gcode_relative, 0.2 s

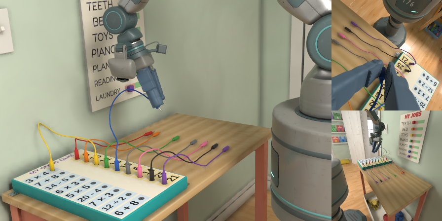R 484 -69 212, -38 7 -92, 3 100 6, 10. Base. Camera 187 1064 535, 23 -93 -29, -97 -22 -5

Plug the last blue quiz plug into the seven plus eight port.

G91 G1 X11.5 Y31.5 Z0.0 A-0.5 B-4.3 C-7.1 S0.0
